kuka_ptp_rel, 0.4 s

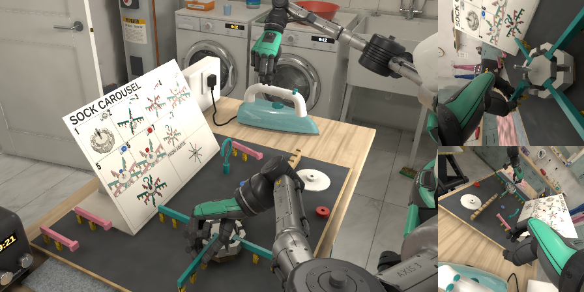R joints 105 42 -71 43 115 -107 -82, 580 -326 203, 0 0 -100, -5 100 0, 25, tips 15 27 124, 24 67 125, 6 67 126, -10 40 66, -21 39 59. L joints 116 65 -113 134 40 -91 60, 469 276 74, 7 54 -84, -100 3 -7, 2, tips 14 -37 124, 23 -53 125, 6 -54 125, -10 -43 56, -22 -42 51. Torso joints 220. Base. Camera 184 739 648, 40 -75 -52, -88 -47 0

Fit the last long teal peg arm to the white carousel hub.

R: GRIP(25.1)
L: PTP_REL {A1 -0.56, A2 0.12, A3 0.01, A4 -1.28, A5 -0.68, A6 1.98, A7 -0.59}
L: GRIP(0.0)
